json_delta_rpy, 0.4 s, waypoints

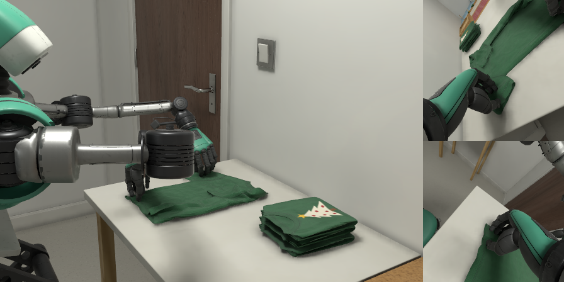R 421 100 16, 1 1 -100, 2 100 1, 22, tips 15 28 124, 21 65 125, 4 65 125, -13 64 122, -27 67 110. L 671 180 16, 17 0 -98, -1 100 0, 20, tips 15 -29 124, 20 -64 125, 4 -64 125, -13 -64 122, -28 -66 109. Base. Camera -26 -1136 593, 47 83 -30, 87 -49 1

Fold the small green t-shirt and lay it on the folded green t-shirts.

{"right": {"position": {"x": 0.3, "y": -4.8, "z": -2.4}, "rotation": {"roll": 0.0, "pitch": 0.1, "yaw": 0.0}, "grip": 0.12, "thumb": {"thumb_x": 0.2, "thumb_y": 5.3, "thumb_z": -0.1}, "index": {"index_x": 0.0, "index_y": -6.0, "index_z": 0.0}, "middle": {"middle_x": 0.0, "middle_y": -6.2, "middle_z": 0.0}, "ring": {"ring_x": 0.0, "ring_y": -9.3, "ring_z": 0.1}, "little": {"little_x": -0.1, "little_y": -9.6, "little_z": 0.0}}, "left": {"position": {"x": -0.3, "y": -2.5, "z": -4.5}, "rotation": {"roll": 0.4, "pitch": 0.2, "yaw": 0.0}, "grip": 0.06, "thumb": {"thumb_x": 0.0, "thumb_y": -7.6, "thumb_z": 0.0}, "index": {"index_x": 0.1, "index_y": 6.6, "index_z": 0.0}, "middle": {"middle_x": 0.0, "middle_y": 7.9, "middle_z": 0.1}, "ring": {"ring_x": 0.0, "ring_y": 9.7, "ring_z": 0.1}, "little": {"little_x": -0.1, "little_y": 9.7, "little_z": 0.0}}, "base": {"forward": 0.1, "left": 0.0, "turn_left": 0.0}}
